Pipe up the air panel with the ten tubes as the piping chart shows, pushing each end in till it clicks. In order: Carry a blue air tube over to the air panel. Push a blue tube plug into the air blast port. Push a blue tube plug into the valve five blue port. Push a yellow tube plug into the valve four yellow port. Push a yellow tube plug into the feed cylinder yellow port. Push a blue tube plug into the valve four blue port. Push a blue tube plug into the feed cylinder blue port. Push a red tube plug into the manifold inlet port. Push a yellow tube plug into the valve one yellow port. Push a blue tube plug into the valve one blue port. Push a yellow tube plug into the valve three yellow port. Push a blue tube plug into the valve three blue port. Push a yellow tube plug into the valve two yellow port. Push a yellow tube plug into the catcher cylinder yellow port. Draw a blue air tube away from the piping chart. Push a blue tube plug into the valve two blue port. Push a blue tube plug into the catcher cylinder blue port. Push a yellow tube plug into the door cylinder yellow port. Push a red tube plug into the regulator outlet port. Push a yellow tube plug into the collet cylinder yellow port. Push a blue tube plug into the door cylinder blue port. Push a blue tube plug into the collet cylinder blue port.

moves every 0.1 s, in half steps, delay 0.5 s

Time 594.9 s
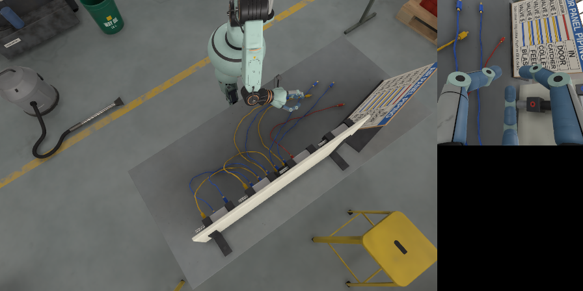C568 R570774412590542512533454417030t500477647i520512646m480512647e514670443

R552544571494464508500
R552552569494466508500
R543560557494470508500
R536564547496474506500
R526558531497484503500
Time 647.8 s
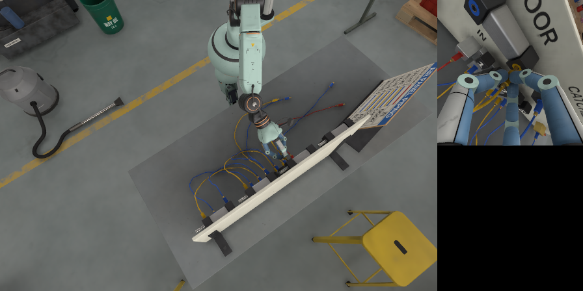C568 R540748335550562439442472423006t500488645i507504644m490511646e511665447

R502502495t500500502i502501502m499501502
Rt500501500i497499499m503499499
Rt500501500i499500500m501500500
Ri501501501m499500501
Rt500499501
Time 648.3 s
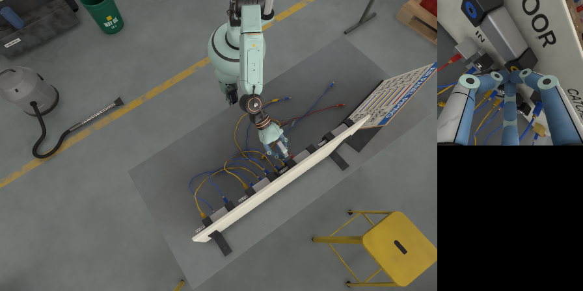C568 R541748334550562439442472424002t500490645i507504644m493504645e511666446

R499500503t500494501i506504501m494503501
R491504522494504500500t500487500i511507500m489507500
R481506547487508498500i510506500
R475512573482514498500t500493500
R476522589480520498500
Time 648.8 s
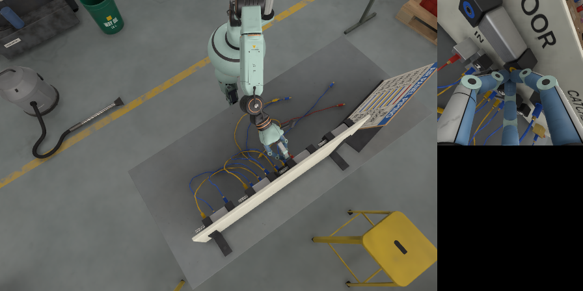C568 R541748333550562439442472423002t500490646i508504646m492505646e511666446

R488532591484524502500
R501538587486528503500m499500500
R514544582489532504500
R521548577493536505500
R525548570498538505500
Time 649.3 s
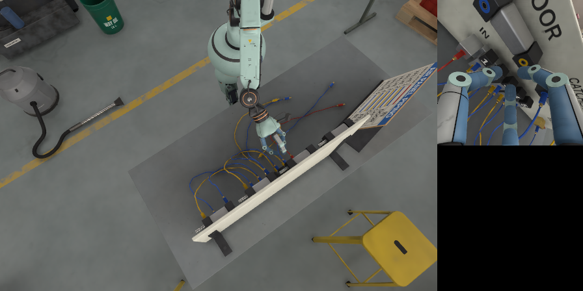C568 R538750342546557432437466430027t500478646i518511646m482511646e511661452

R524546563499538504500
R526542555503538503500
R525540546505538502500
R525538540507538502500
R523540536508538499500
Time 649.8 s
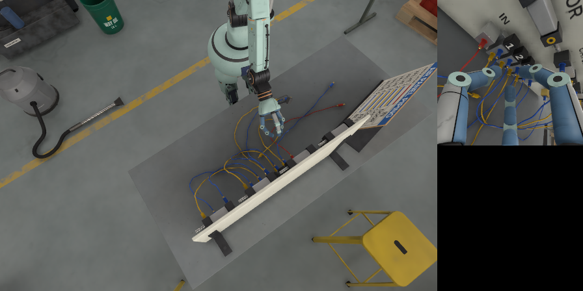C568 R538761366525549416422458453029t500477647i519511647m480512647e518655461

R522544533510538499500
R522548526510536499500
R522558520511534496500
R519568510513530495500
R514564504511522496500
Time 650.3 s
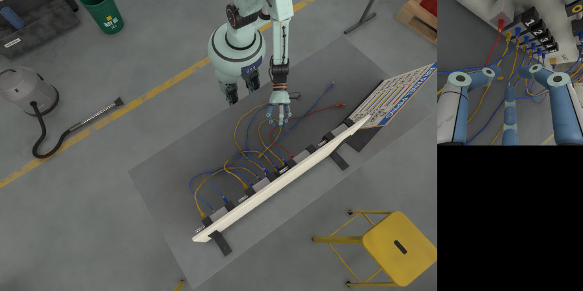C568 R544773381494552415412457480029t500477647i519511647m480512647e534659461

R508552499508514497500
R504532499506508498500
hold
hold
hold
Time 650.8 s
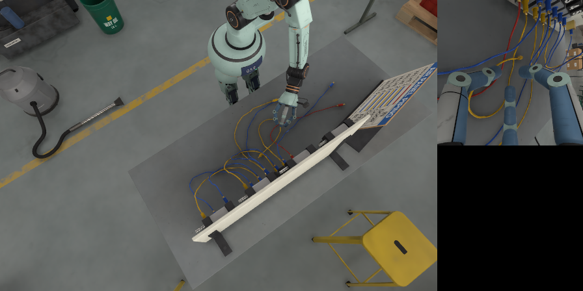C568 R550788387470561427408461505029t500477647i519511647m480512647e549669458

R499500498
hold
R499500498
hold
hold
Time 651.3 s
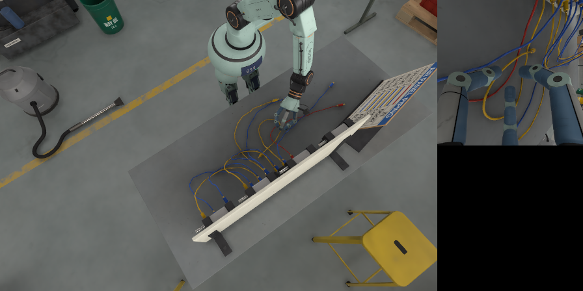C568 R551795387466565432408462509029t500477647i519511647m480512647e553674454

R498510501496494501500t500503500i498499500m502499500
R498522501494488502500t500505500i496497500m504498500
R498534501492486503500
R497540499492486503500t500502499i498499499m502499499
R497538497494488502500t500505498i494497497m506496497
R498530494496494499500t500502499i498499499m502499499
R499516496t500504499i495497498m505497498
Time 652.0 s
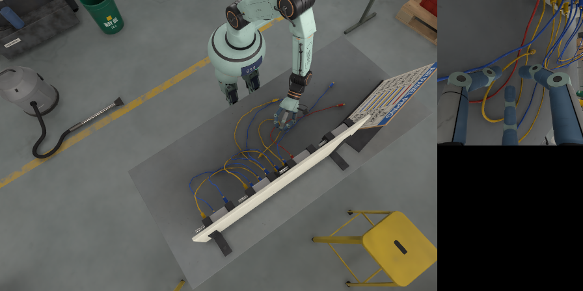C568 R551797387468563430408461507027t500479647i519511647m481511647e553675454

Rt500506498i492496497m507496497
Rt500506497i492495496m508495496
Rt500500502i501500503m499501503
Rt500499503i502501504m497501504
Rm498501503
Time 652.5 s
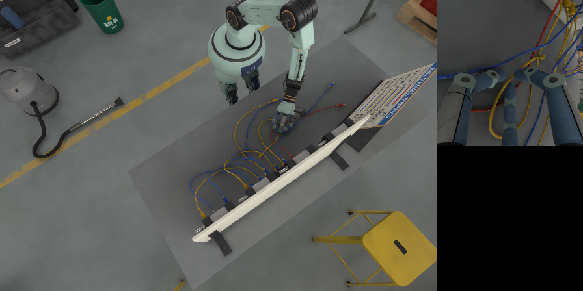C568 R550806386473559424408460501015t500485645i513508645m486508645e556684448

Rt500504501i497498501m502499501
Rt500505500i496497500m504498500
Rt500506500i495497500m504498500
Rt500506499i495497499m504497500
Rt500507499i494497499m505497500
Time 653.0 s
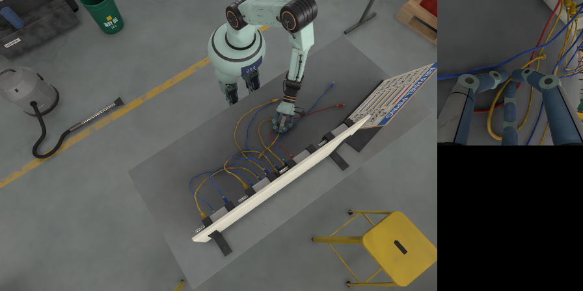C568 R550806386473559424408460501009t500488646i510506646m489506646e556684448

Rt500504499i493496499m505496499
Rt500503499m502498499
Rt500509496i493496496m508495496
Rt500513494i489494492m512493493
R500498500t500515493i486492490m516491491
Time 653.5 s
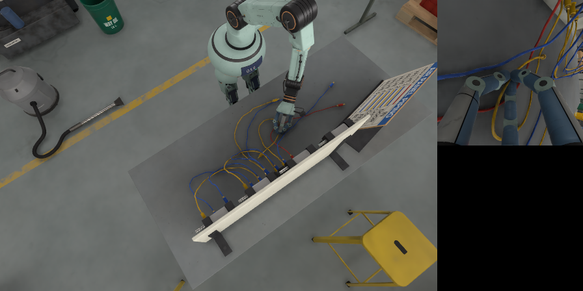C568 R550806386473559424408460501002t500492648i507504648m491506648e556684448

R503486501t500514493
R504470505
R506456506m514491491
R508448506500498500500
R508444506501496502500
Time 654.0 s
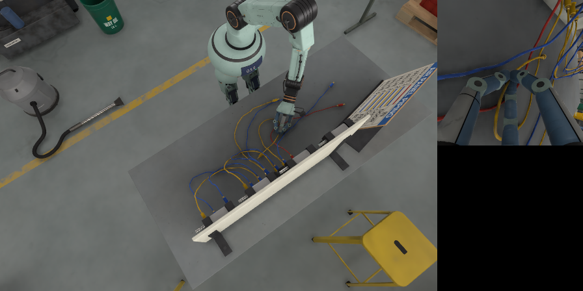C568 R550806386473559424408460501000t500493649i505504648m493505648e556684448

R508444506501494502500t500513493
R508452504500494500500
R507462502500496500500
R504480501500498500500
R502494499
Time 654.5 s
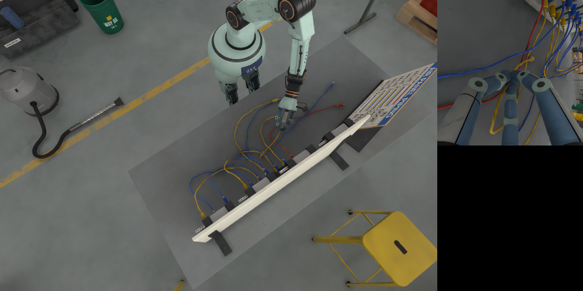C568 R552795387474559423408460500000t500493648i505504648m494505648e553677453

hold
hold
hold
hold
hold
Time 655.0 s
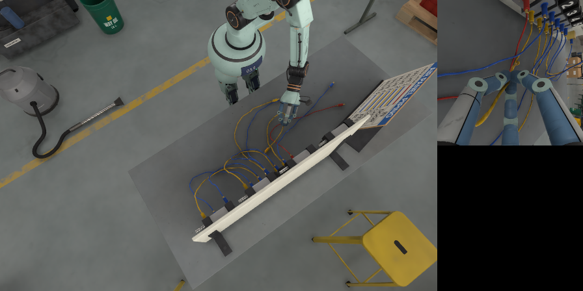C568 R553786388477559423409460496000t500493648i505504648m494505648e549668459

R501500502
hold
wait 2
R503478501500494500500
R503452503500490500500
R506434504500486500500
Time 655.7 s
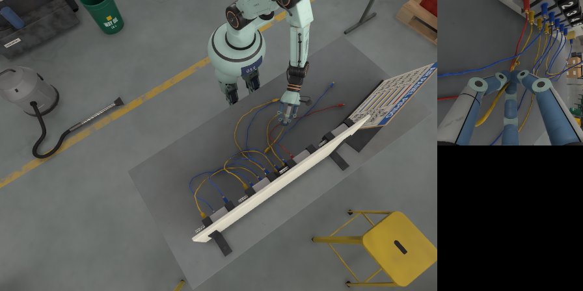C568 R554786388477559422409460496000t500493648i505504648m494505648e549668459

R510428503500480500500
R514428504500476500500
R517436505500474500500
R518452504500472500500
R520462502502472499500
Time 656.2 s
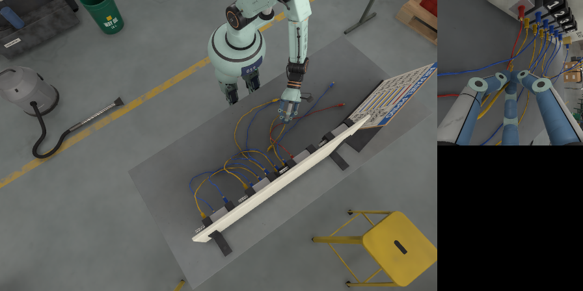C568 R554779389481559421409460492000t500493648i505504648m494505648e546664463

R522472501502472499500
R522478501502470499500
R520482503502470499500
R520484503502472499500
R520488503502472499500
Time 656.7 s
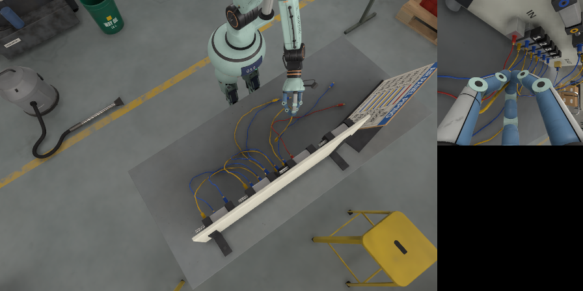C568 R559762390500559419413459470000t500493648i505504648m494505648e534652475

R523490505502470499500
R521492505502472499500
R522492507502472499500
R522494507500470500500
R522496507501470502500
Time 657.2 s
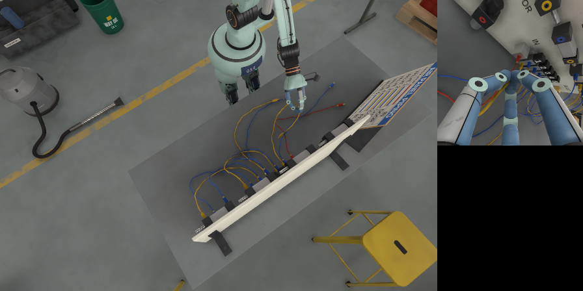C568 R565757390521560423424460448000t500493648i505504648m494505648e527648480

R520496510503470501500
R519496512502470499500
R519498512502470499500
R520500514503470501500
R519500517503472501500
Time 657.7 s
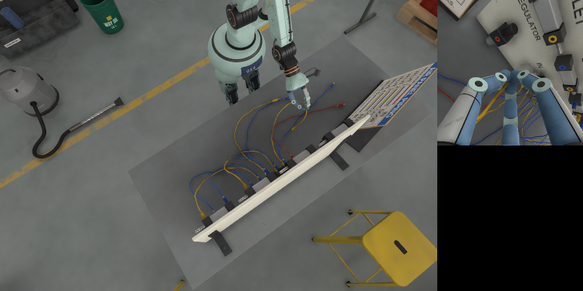C568 R571755392540561431441460430000t500493648i505504648m494505647e524647481

R517500517502472499500
R516500520500470500500
R514502523501470502500
R512502523503470501500
R512502523503470501500
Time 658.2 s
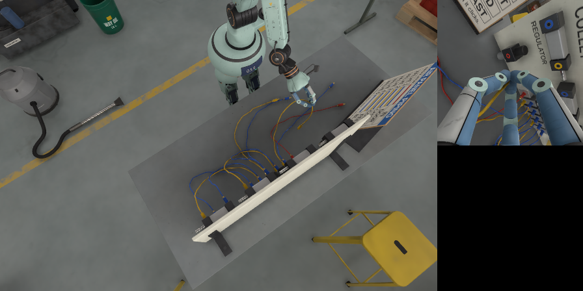C568 R577754395556562445462461416000t500493648i505504648m494505647e522647479

R513504525500472500500
R512506528500472500500
R511506530503472501500
R509508531503472501500
R509510531500470500500
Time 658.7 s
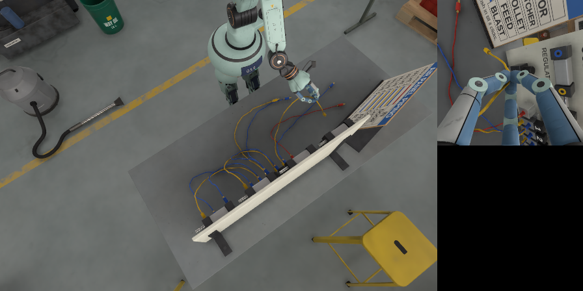C568 R581754401568563463486461409000t500494648i505503648m494505647e521648477

R509510531500470500500
R509512531503472501500
R508514533501472502500
R508516533501472502500
R506520534501470502500
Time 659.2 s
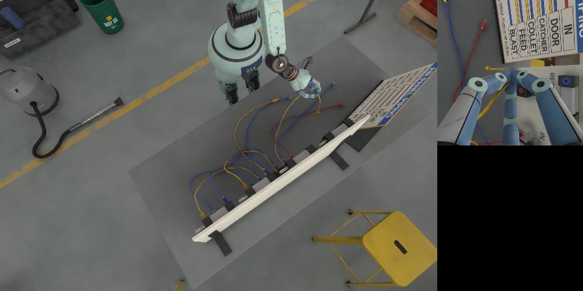C568 R585756410575564482511461408000t500494648i505503648m494505647e522649474

R506522534500472500500
R506522534500472500500
R506524534501472502500
R504526535501472502500
R504528535501470502500
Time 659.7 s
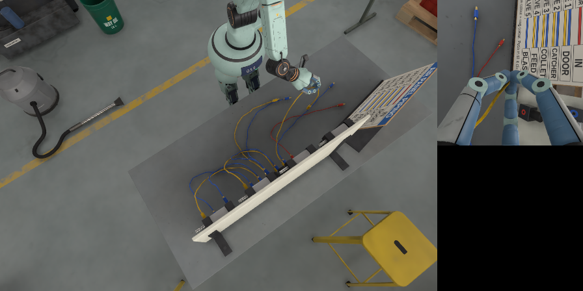C568 R587760419576565502535462414000t500494648i505503648m494505647e523651470

R505526532501472502500
R504524530501476502500
R500522523500482500500
R488524508500488500500
R476526492500494500500
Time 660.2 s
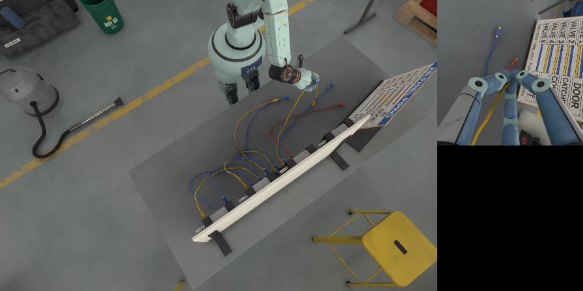C568 R588767429572566522557462427000t500494648i505503648m494505647e526655464

R466532482500496500500
R461536480498496501500
R461540480
R462542482500498500500
R464542481502498499500
